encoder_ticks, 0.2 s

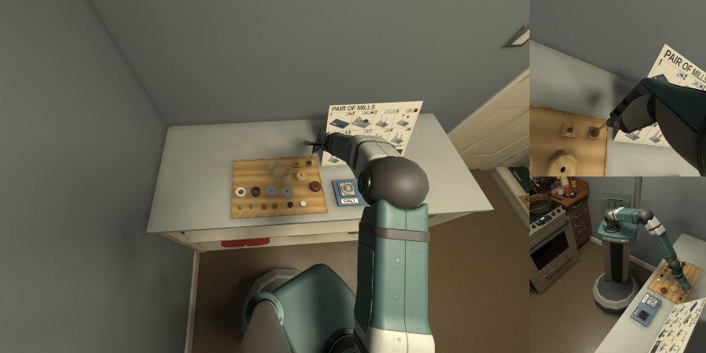R joints -57 59 79 5 17, 424 599 143, -12 13 -98, 73 69 0, 0, tips 15 36 125, 17 52 126, 6 44 74. Torso joints 772. Base. Head 62 62. Camera -30 230 885, 22 42 -88, 88 -47 0
1402,2715,2942,2101,2238,0,15,36,125,17,52,126,6,44,74,772,0,0,2048,2754,2753

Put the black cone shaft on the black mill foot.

1403,2688,2956,2114,2237,0,15,45,122,17,48,124,6,44,71,772,0,0,2048,2753,2753
